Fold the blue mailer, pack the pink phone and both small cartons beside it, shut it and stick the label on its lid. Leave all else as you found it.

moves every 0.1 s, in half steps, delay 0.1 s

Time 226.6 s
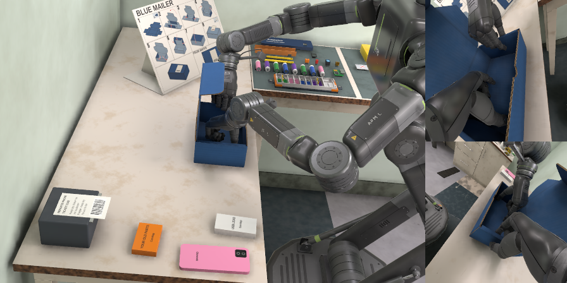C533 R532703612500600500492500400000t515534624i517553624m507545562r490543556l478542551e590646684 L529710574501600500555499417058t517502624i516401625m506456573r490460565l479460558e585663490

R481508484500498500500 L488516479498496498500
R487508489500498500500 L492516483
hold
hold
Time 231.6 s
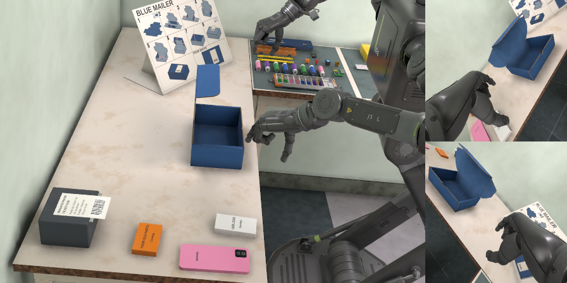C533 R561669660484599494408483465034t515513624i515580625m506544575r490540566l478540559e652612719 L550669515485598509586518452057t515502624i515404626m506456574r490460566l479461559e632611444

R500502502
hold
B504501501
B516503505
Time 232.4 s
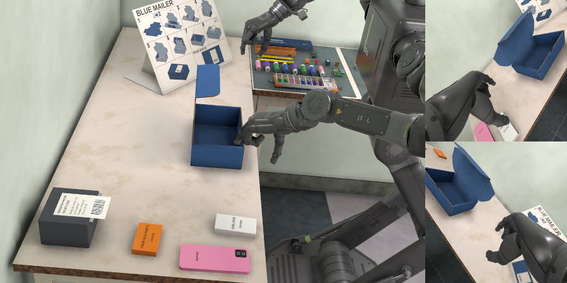C533 R547669656484599494409483462034t515513624i515580625m506544575r490540566l478540559e637612717 L541669511484598508587518454057t515502624i515404626m506456574r490460566l479461559e624611442

B511502504
hold
hold
hold
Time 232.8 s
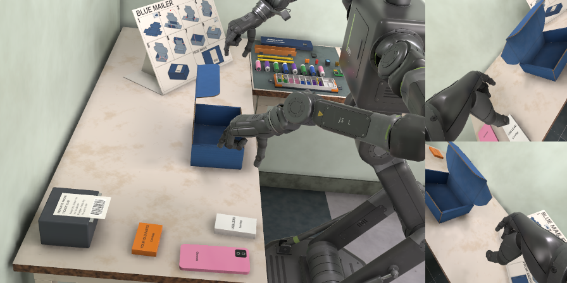C533 R538669654485599493410483460034t515513624i515580625m506544575r490540566l478540559e627611716 L534669509484598508588518455057t515502624i515404626m506456574r490460566l479461559e619610441

hold
hold
hold
hold
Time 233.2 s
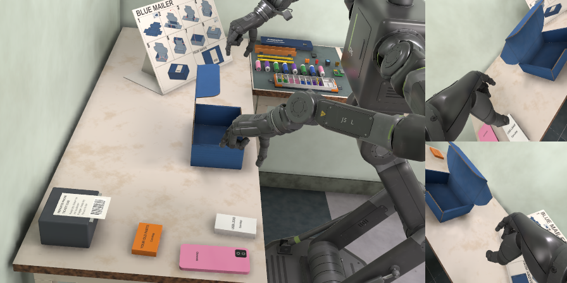C533 R539669654485599493410483460034t515513624i515580625m506544575r490540566l478540559e627612716 L534669509485598508588517455057t515502624i515404626m506456574r490460566l479461559e619611441

hold
Lt500501500i501499499m500500505r500500502
Lt500504500i503495499m499494525r500503513l501502506
Lt500508499i505494499m498469545r498487542l500497529
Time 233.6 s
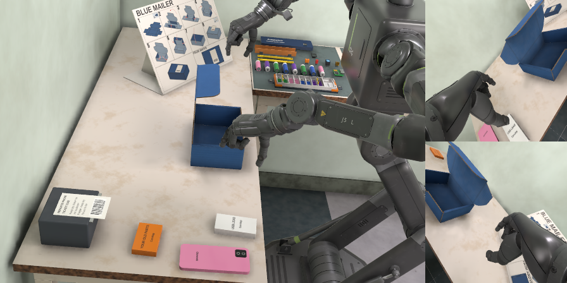C533 R539669654485599493410483460034t515513624i515580625m506544575r490540566l478540559e627612716 L534669509484598508588518455058t515503624i516404625m506457577r490460567l479461559e619611441

Lt500508499i505492499m498443543r495453553l496472547
Lt500506499m499444524r497440540l493443539
Lm500472506r500451514l492439514
Lm500487500r502477501l497465497
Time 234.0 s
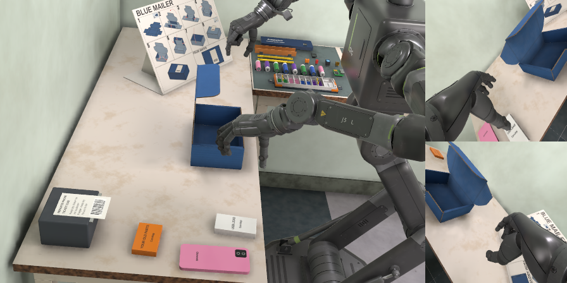C533 R539669654485599493410483460034t515513624i515580625m506544575r490540566l478540559e627611716 L534669509484598508588517455096t515512623i521395624m504401626r486412624l474422611e619611441

Lr501487498l500485493
L498504498500502500500t500497501i500504501m500500499r500497499l500497498
L495510485498510498500t500495502i500506502m500503500
L493516471496520498500t501483504i500512503m500506500
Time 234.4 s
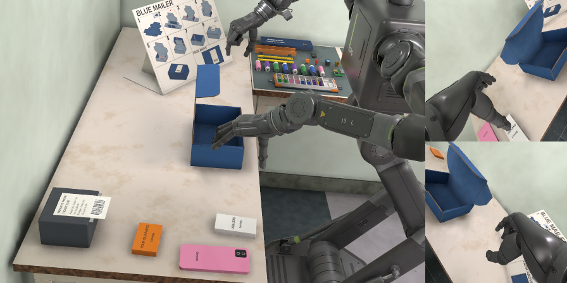C533 R539669654485599493410483460034t515513624i515580625m506544575r490540566l478540559e627611716 L534669508485598508587517454096t515511623i521397625m504396625r488396622l473401605e619611441

L488520461496528498500t500497501i500501501m500501500
L487522452496534496500t500502500
L485522450496536498500
L485524450496536498500
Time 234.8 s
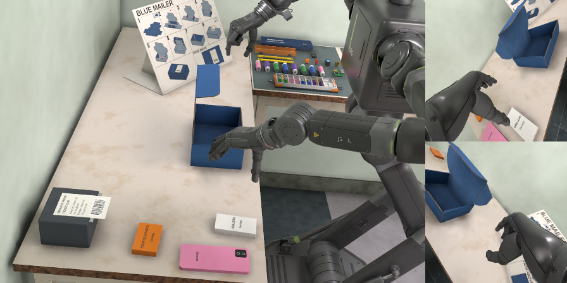C533 R539669654485599493410483460034t515513624i515580625m506544575r490540566l478540559e627611716 L532673499489599508576514436092t515506625i521400626m504399625r488398622l472402606e619610441

L485524450496538498500
L485524452496538498500
L485524452496538498500
L487524452496536496500
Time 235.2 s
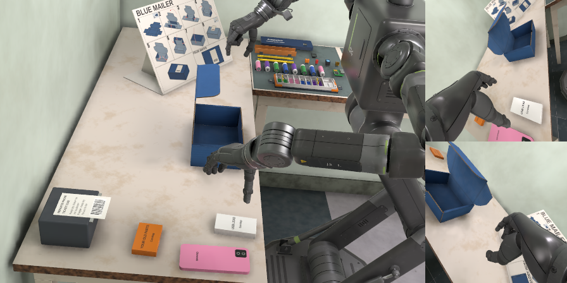C533 R539669654485599493410483460034t515513624i515580625m506544575r490540566l478540559e627611716 L529678488493599508556511418094t515508624i521400626m504398625r488398622l472402606e616616441

L487524450496536496500
L487524450494536497500
L485526450494538497500
L485524450494538495500
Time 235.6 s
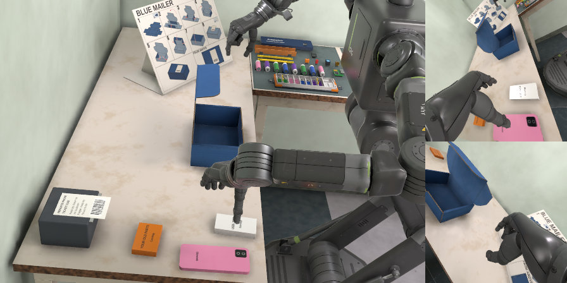C533 R539669654485599493410483460034t515513624i515580625m506544575r490540566l478540559e627611716 L527683478497600507532507406094t515508624i521400626m504398625r488398622l472402606e609627443

L487524450494536495500
L486524454494534497500
L490520463496530498500
L493514473496522498500
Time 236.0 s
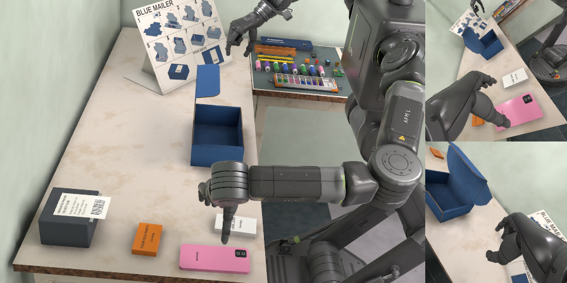C533 R539669654485599493410483460034t515513624i515580625m506544575r490540566l478540559e627611716 L524687468501600504506504400094t515508624i521400626m504398625r488398622l472402606e598636448

L495508485
hold
hold
hold
hold
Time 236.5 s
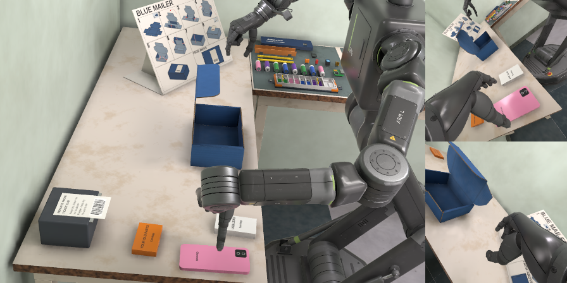C533 R539669654485599493410483460034t515513624i515580625m506544575r490540566l478540559e627611716 L523688465502600503499503400094t515508624i521400626m504398625r488398622l472402606e592638451

L502502498
hold
L502502500
hold
hold
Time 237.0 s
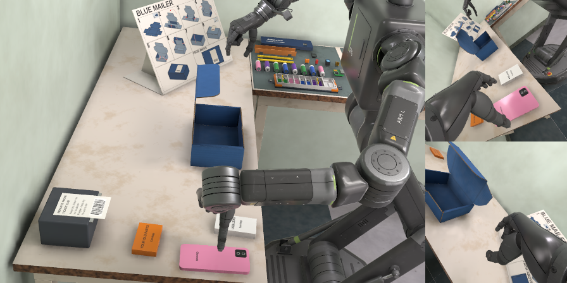C533 R539669654485599493410483460034t515513624i515580625m506544575r490540566l478540559e627611716 L523689465502600503500503400094t515508624i521400626m504398625r488398622l472402606e593638451

L500506500
L500528500
L500554500
L500570498
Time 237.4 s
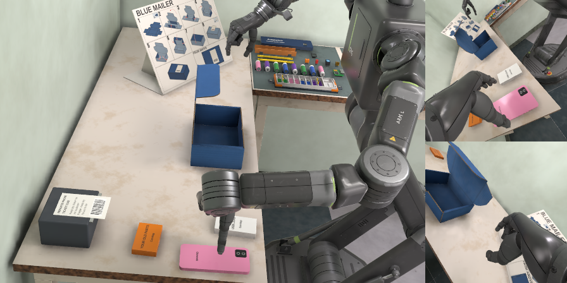C533 R539669654485599493410483460034t515513624i515580625m506544575r490540566l478540559e627611716 L524692465502600503500503400094t515508624i521400626m504398625r488398622l472402606e593638451

L502572498
L502560500500502500500
L500548500
L498540500500500500500
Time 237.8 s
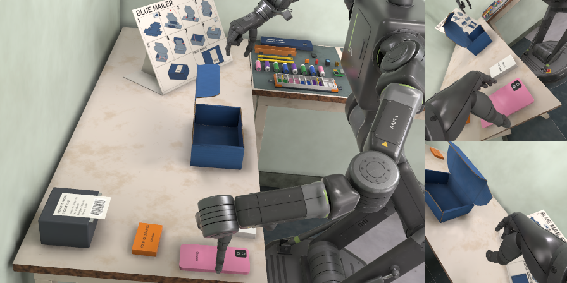C533 R539669654485599493410483460034t515513624i515580625m506544575r490540566l478540559e627612716 L524706464503600503499503400094t515508624i521400626m504398625r488398622l472402606e591644454

L500536502
L500522500
hold
hold
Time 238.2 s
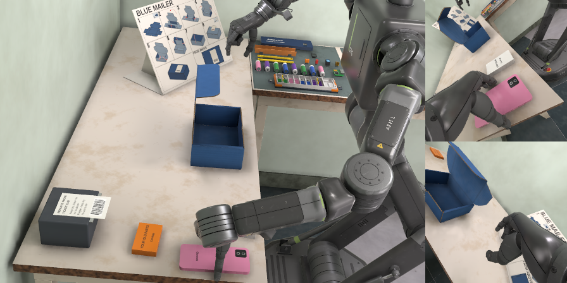C533 R539669654485599493410483460034t515513624i515580625m506544575r490540566l478540559e627611716 L524711464502600503499503400094t515509624i521400626m504398625r488398622l472402606e590647456

hold
Lt500494500i500501499m500506500r500504500l500506503
hold
Lt500494500i500500499l500505502
Lt500497501m500506501r500504500l500505501
Lm500506501l500505501
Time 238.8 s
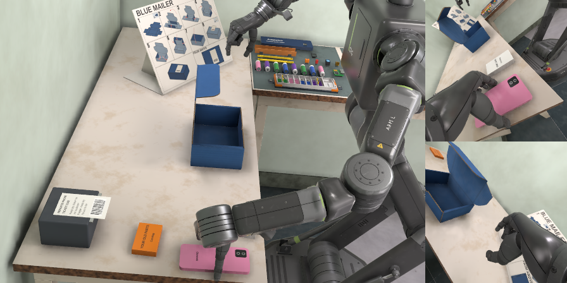C533 R539669654485599493410483460034t515513624i515580625m506544575r490540566l478540559e627611716 L524711464502600503499503400090t515507623i521404627m504401625r488401622l473409609e590647456

Li500496499m500506501r500504500l500503500
Li500492498r500504500l499499499
Lm500505500l499497498
Lr500504500l499497498
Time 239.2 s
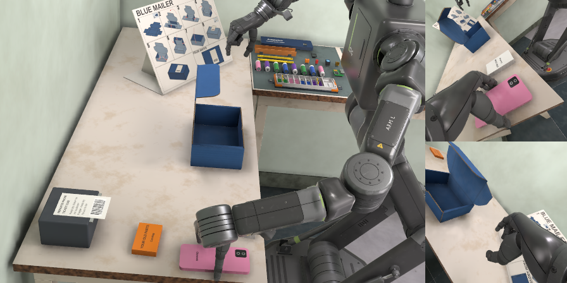C533 R539669654485599493410483460034t515513624i515580625m506544575r490540566l478540559e627611716 L524711464502600503499503400091t516508624i521402627m504404625r488406622l474417611e590647456

Lm500505500r500504500l499497498
Lm500506501l499492498
Lr500504500
Lr500504500
